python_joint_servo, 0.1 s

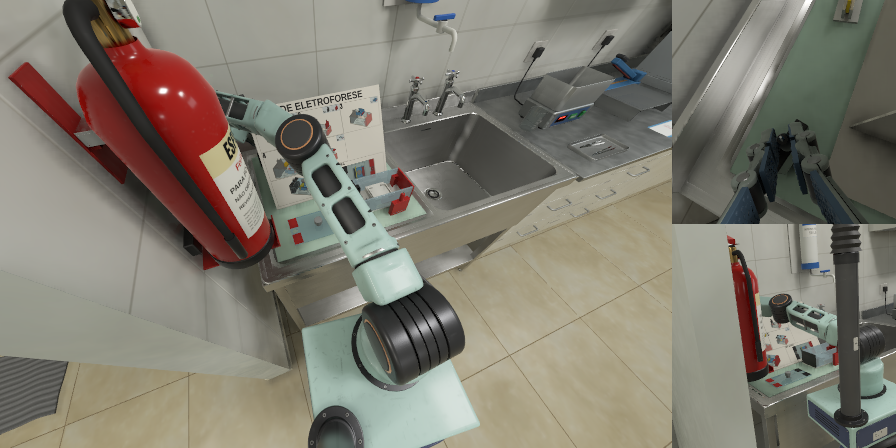R joints -9 75 69 43 80 -91 95, 736 212 87, 40 -43 -81, -72 -70 1, 13. Torso joints 355. Base. Camera -9 118 582, 57 -14 -81, -24 -97 0
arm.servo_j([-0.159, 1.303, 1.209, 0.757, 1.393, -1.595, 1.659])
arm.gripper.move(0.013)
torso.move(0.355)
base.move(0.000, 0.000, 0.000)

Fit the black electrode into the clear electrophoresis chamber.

arm.servo_j([-0.159, 1.298, 1.211, 0.754, 1.394, -1.594, 1.646])
arm.gripper.move(0.000)
